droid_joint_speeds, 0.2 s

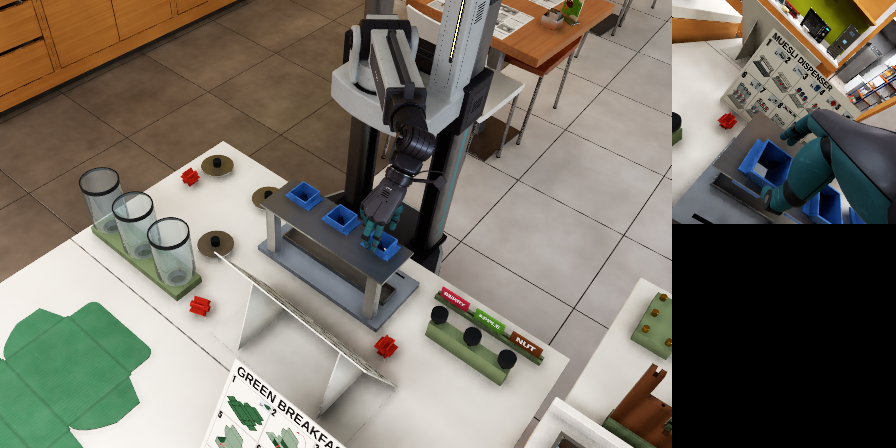R joints -44 95 24 -26 -69 48, 522 367 999, 0 1 -100, 100 0 0, 70, tips 15 4 122, 24 89 123, 7 89 123, -8 30 73, -18 31 65. Torso joints 654. Base. Camera 1374 852 2067, -55 -40 -73, -63 77 6

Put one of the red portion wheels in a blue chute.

[0.00, 0.07, 0.006, 0.01, -0.06, -0.03, 0.26, 0.000, 0.000, 0.000, 0.000, 0.000, 0.000, 0.000, 0.000, 0.000, 0.004, -0.001, -0.005, -0.004, 0.007, 0.009, 0.000, 0.000, 0.000, 0.00]
